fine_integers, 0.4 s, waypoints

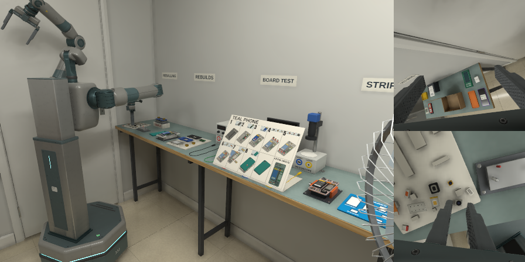R 598 -39 865, 0 0 -100, -75 -66 0, 26. L -21 337 1539, -19 64 -75, 64 -49 -59, 128. Base. Camera -1104 -1292 1345, 90 34 -26, 36 -93 0
59796,-3900,86516,28598,-12909,-17,2600,-2144,33669,153874,-22327,-9203,-920,12800,0,0,0

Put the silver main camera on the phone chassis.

59974,-3846,83976,29265,-11384,15,2600,-2185,33622,153877,-22322,-9205,-920,12800,0,12,2
